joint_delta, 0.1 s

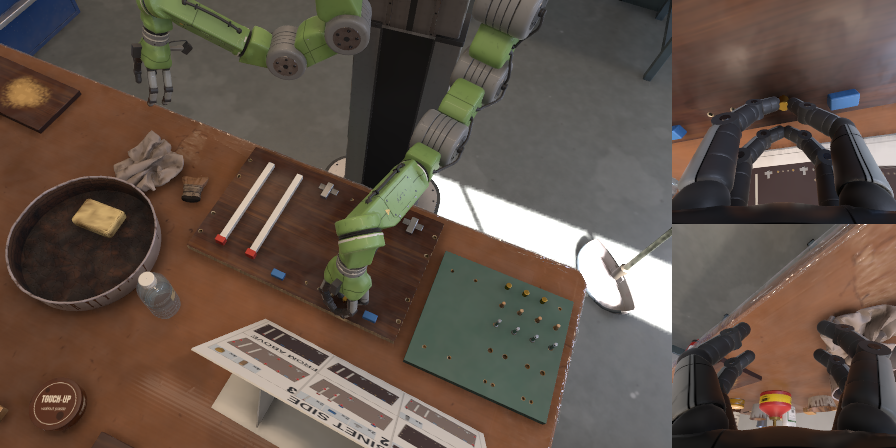R joints 78 -27 70 77 58 -130 -74, 215 -595 95, 24 -24 -94, 68 73 -1, 72, tips 18 -44 146, 18 44 146, -18 44 146, -18 -44 146. L joints -17 11 52 42 39 -115 -57, 600 34 37, 16 -5 -99, 39 92 2, 5, tips 18 10 146, 18 -12 146, -18 -4 145, -18 5 146. Torso joints 651. Base. Camera 983 112 1064, -48 -12 -87, -30 95 3

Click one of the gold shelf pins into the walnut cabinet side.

R499500501499500499501501t500500500i500500500m500500500r500500500 L500502480516500501500495t500478488i500533481m500529481r500470481 B500500500
